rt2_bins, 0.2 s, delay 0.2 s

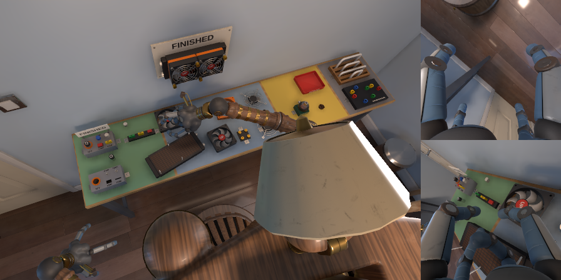R 629 206 963, 16 75 -64, -14 -62 -77, 0, tips 0 -45 179, 35 0 179, 0 -26 113, -35 0 179. L 168 680 733, 18 -17 -97, -98 -6 -17, 195, tips 0 110 179, 110 0 179, 0 -110 179, -110 0 179. Base. Camera 75 211 2048, 37 -15 -92, -23 -97 7

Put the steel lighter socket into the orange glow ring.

0 149 98 121 128 128 128 255 128 128 128 128 128 128 128 128 128 128 128 128 128 128 128 128 128 128 0 128 128 128 128 128 128 128 128 128 128 128 128 128 128 128
